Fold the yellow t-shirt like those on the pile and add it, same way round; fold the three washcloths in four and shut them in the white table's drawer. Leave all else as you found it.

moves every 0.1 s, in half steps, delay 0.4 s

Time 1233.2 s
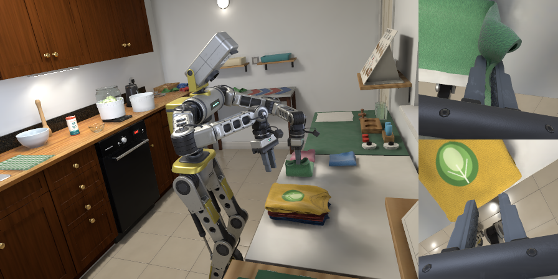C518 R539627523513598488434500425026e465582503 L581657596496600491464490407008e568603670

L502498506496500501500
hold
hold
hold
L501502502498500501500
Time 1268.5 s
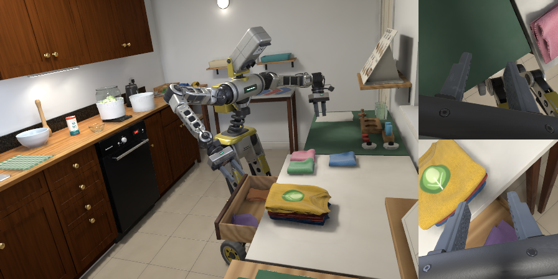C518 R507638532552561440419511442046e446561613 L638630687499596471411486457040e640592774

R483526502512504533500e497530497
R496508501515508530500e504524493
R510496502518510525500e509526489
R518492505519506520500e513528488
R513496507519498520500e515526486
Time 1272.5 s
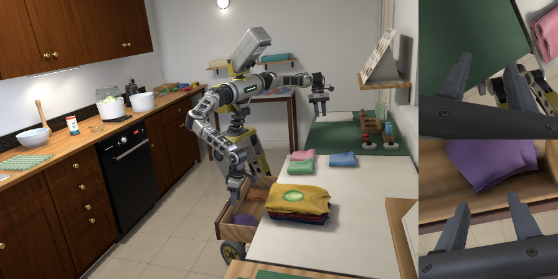C518 R501674552485599506463500407046e468589598 L638630687499596471411486457040e640592774

hold
hold
R500498500499504501500
R500498500497510500500
R500498500497512500500
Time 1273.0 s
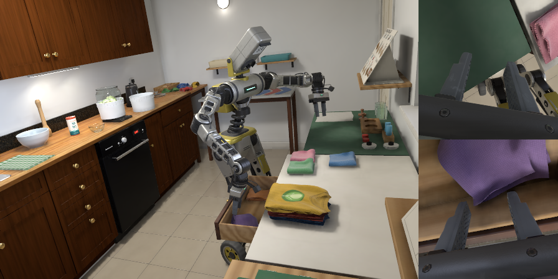C518 R501685553481598508463500407046e474594597 L638630687499596471411486457040e640591774

R500498500496512501500
R501498499494514500500
R501498499494516500500
R500498500493518501500
R500498500493520501490
R501498499493522501500
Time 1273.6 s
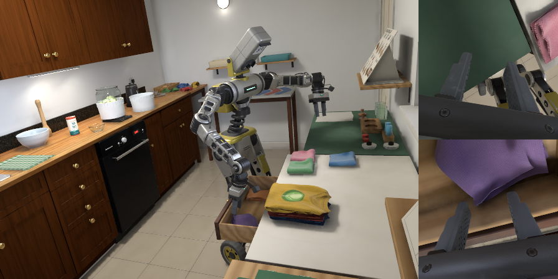C518 R501685553480598507456497410046e473594598 L638630687499596471411486457040e640591774

R501500499492524500500
R500500500492526500500
R500498500490528501500
R500498500490530501500
R500500500490530501489
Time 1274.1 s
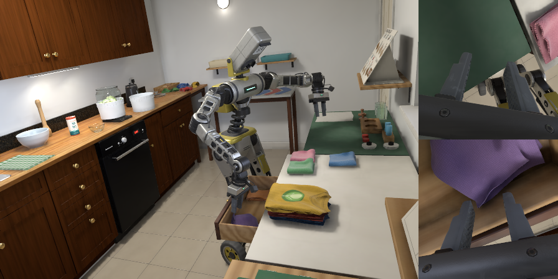C518 R501684553481598504441491420036e472593598 L638630687499596471411486457040e640591774

R500500500490532501500e497492500
R500500500489532502500
R501500499489534502500
R500500500491536503500
R499502501494536503500
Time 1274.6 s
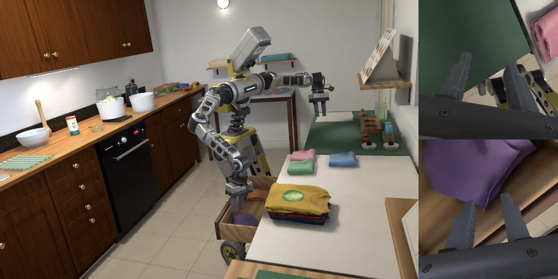C518 R501684552480598500422484440025e470593598 L638630687499596471411486457040e640591774

R499504501496534501497
R499504501499534501500
R497504500499534501500
R497504500497532503500
R497506500497530503500
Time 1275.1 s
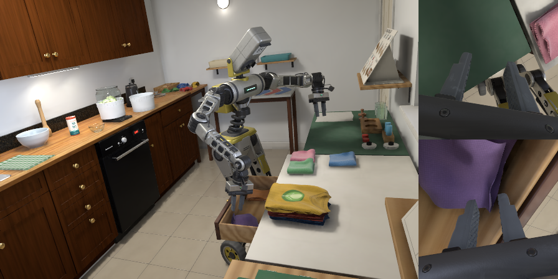C518 R501684552478597498407478470025e471592598 L638630687499596471411486457040e640592774

R497506503499526501500
R496506501499524501500
R497506500499524501500
R497506500499522501500
R499506501499520501500
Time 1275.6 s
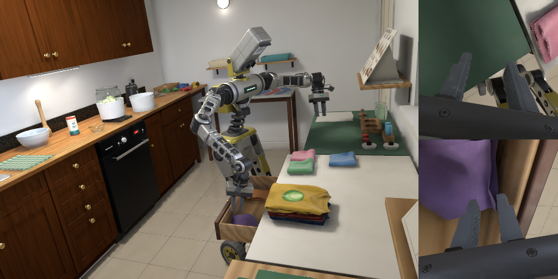C518 R501685553476597503403476501022e474594597 L638630687499596471411486457040e640592774

R499504501499518501500
R499504501499516501500
R496504501499514501500
R496504501500512500500e504496499
R499504501500512500500
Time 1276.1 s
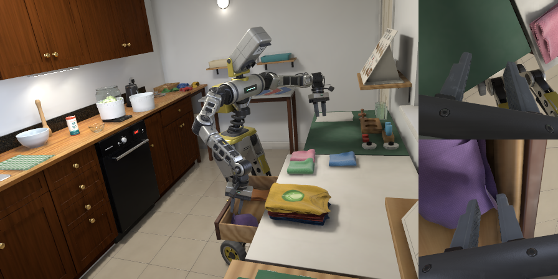C518 R500687553476597507406475522022e475596597 L638630687499596471411486457040e640592774

hold
hold
hold
R499502499
R499506499
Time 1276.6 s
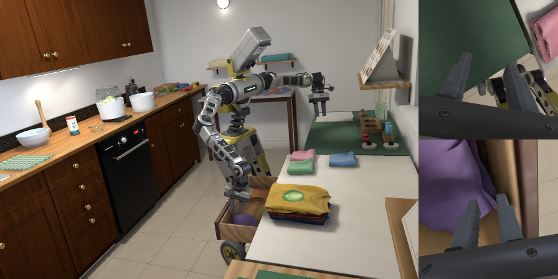C518 R499688553476597510410474534022e476596597 L638630687499596470411486457040e640591774

R500510500
R500512500
R500512500
R500510500
R500510500
R500512500
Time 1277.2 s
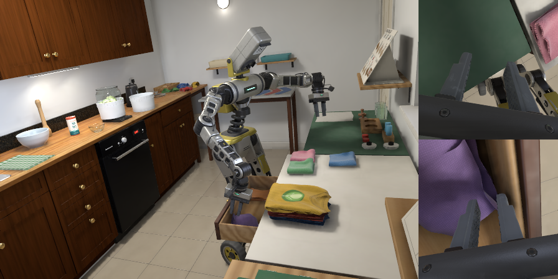C518 R499689553476597510410474535022e477597597 L638630687499596471411486457040e640591774

R500512500499500501500
R500512500
R500512500
R501510499
R501510499
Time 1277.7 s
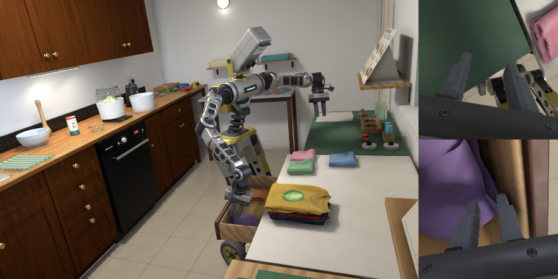C518 R499692553476597510410474535022e479599597 L638630687499596471411486457040e640591774

R500512500
R499512501
R499508499
hold
R500502500
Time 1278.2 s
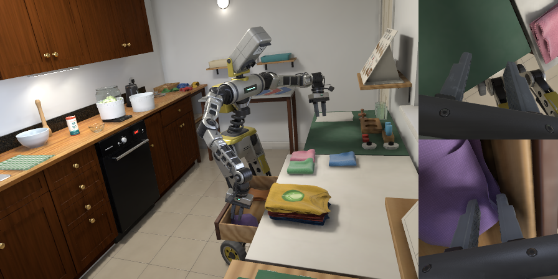C518 R499695553476597509410474535022e481601598 L638630687499596471411486457040e640591774

hold
hold
R499502501
R496502501500500500490
R494502503500500500490
R494500503500500500494
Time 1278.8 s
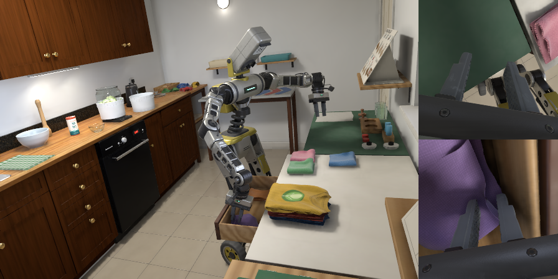C518 R499697553476597509410474535021e482602598 L638630687499596471411486457040e640591774

R496500501500500500494
hold
hold
hold
hold
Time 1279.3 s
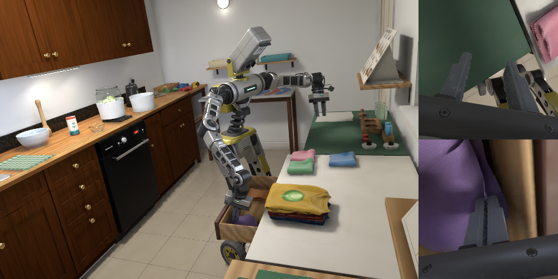C518 R498697553476597509410474535002e481602598 L638630687499596471411486457040e640591774

R504488499
R509478497499498499500
R510472496499496496500
R511472495500496497500
R511470495500496497500
R513468496500496497500
R511468498500496497500
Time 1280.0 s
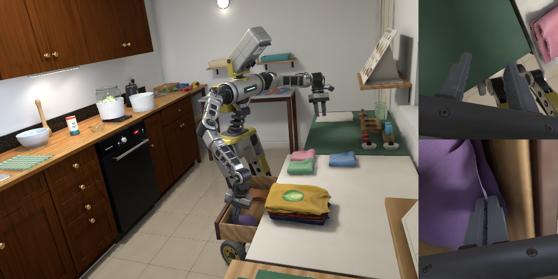C518 R499695553476597509410475535002e479600598 L638630687499596471411486457040e640591774

R511468498500494497500
R510466499499494499500
R509462497499494499500
R509462497500490497500
R509460497499484496500
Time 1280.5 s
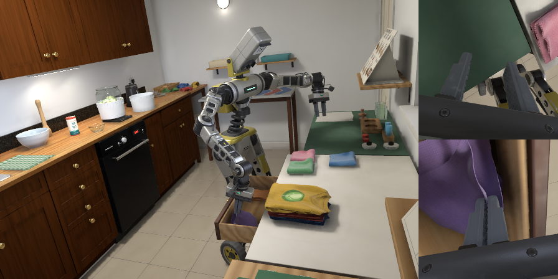C518 R502687552479597507408477531002e476596597 L638630687499596471411486457040e640591774

R508458500497478497500e482474501
R508456500497476497500
R508456500497474497500
R506454500497472497500
R506450500497472497500
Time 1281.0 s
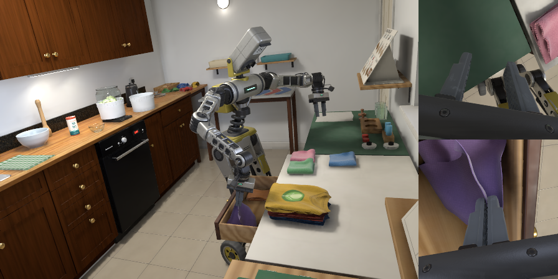C518 R504677551481598504405480523002e472591597 L638630687499596471411486457040e640591774

R508450500497470497500
R508448500497468497500
R507448502496468496500
R508446503496468496500
R508444503497466497500
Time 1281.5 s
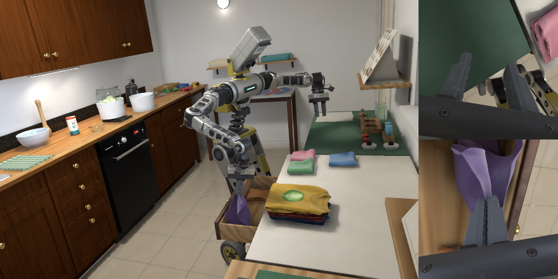C518 R506664551483599497401483499002e465585599 L638630687499596471411486457040e640591774

R508442503497466497500
R508442503496464496500
R508442503496464493500
R507442504496464493500
R508440503496464493500
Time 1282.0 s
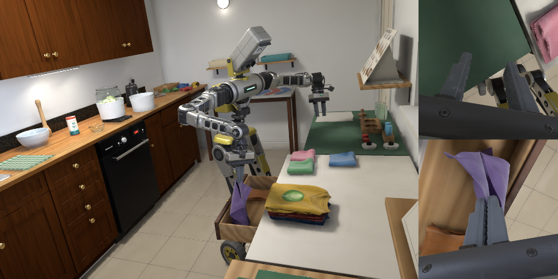C518 R508651552488599489405486472002e459581602 L638630687499596471411486457040e640591774

R507442504496464493500
R508444506497464491500
R507444507497466491500
R507444507497466494500
R508446509497466494500
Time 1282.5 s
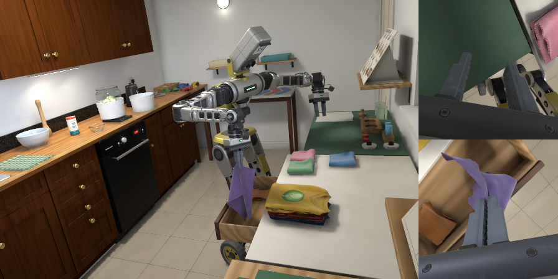C518 R511633553500598482421489439002e453579605 L638630687499596471411486457040e640591774

R511446509496466493500
R511448509496468493500
R511450509497470494500
R512452510499470496500
R514452515499470496500
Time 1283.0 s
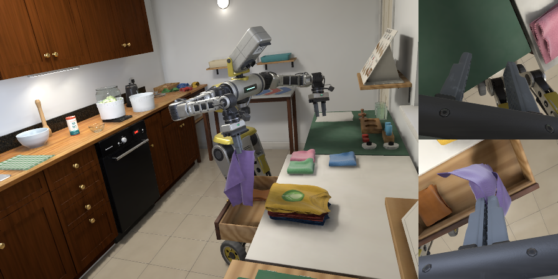C518 R513617555513597481445491417002e449577608 L638630687499596471411486457040e640591774

R515456519500472497500
R518458522500474497500
R519460523500476497500
R520462525501478499500
R522464526501478499500
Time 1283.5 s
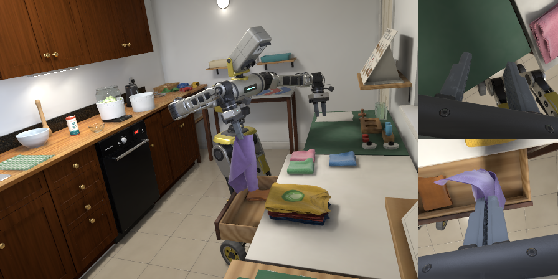C518 R516604558523596484471491405002e450576608 L638630687499596471411486457040e640591774

R520468525499480499500
R519470526499480499500e510488496
R519470526501482499500e511486495
R518472525501484499500
R518476522501484499500
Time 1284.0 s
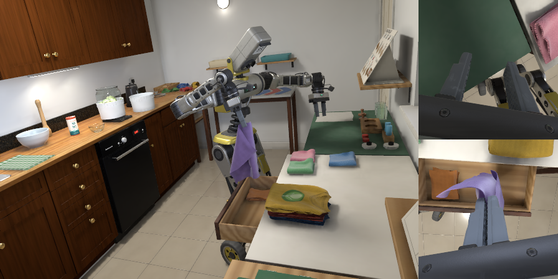C518 R521593564528596490493492401002e453574605 L638630687499596471411486457040e640591774

R516476523499484499500
R516476523499486499500
R515478522501488499500
R515480519501488499500
R514482517499488499500
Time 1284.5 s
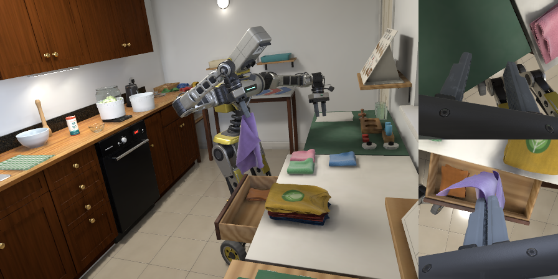C518 R527585571530595495510492401002e457572603 L638630687499596471411486457040e640591774

R508488512499492499500
hold
hold
hold
hold
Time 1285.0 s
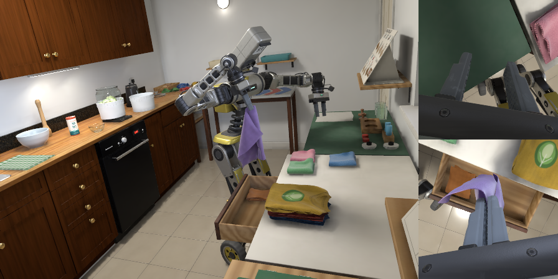C518 R531579576532595499522491403002e460570602 L638630687499596471411486457040e640591774

hold
hold
hold
hold
hold
